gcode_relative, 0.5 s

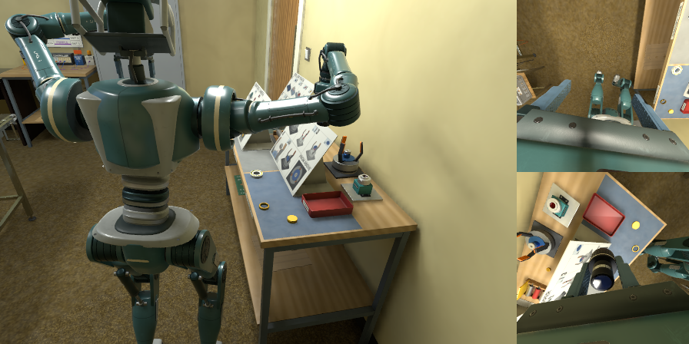R 263 -536 350, 1 1 -100, -87 49 0, 45. L 383 165 420, 0 0 -100, 0 -100 0, 110. Base. Camera -738 -357 684, 87 4 -50, 6 -100 3

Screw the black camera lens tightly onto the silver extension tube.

T1 G91 G1 X0.0 Y0.0 Z0.0 A0.0 B0.0 C0.0 S38.8
M100 (base) 3.8 -11.8 -1.2
